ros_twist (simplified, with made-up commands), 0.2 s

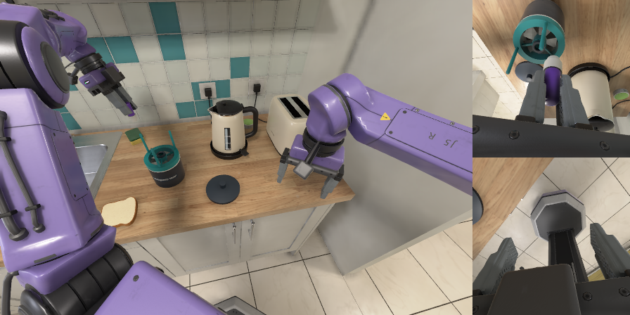R 424 2 1134, 0 0 -100, 0 -100 0, 94. L 425 560 1198, 11 -35 -93, 96 28 1, 18. Base. Camera 123 35 1483, 63 31 -71, 44 -90 0

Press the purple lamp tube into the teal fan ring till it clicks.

right_twist: {linear: {x: 0.000, y: 0.000, z: 0.000}, angular: {x: 0.00, y: 0.00, z: 0.00}}
right_gripper: {position: 0.094}
left_twist: {linear: {x: -0.018, y: -0.188, z: -0.042}, angular: {x: -0.03, y: 0.00, z: -0.50}}
left_gripper: {position: 0.000}
cmd_vel: {linear: {x: 0.000, y: 0.000}, angular: {z: 0.00}}
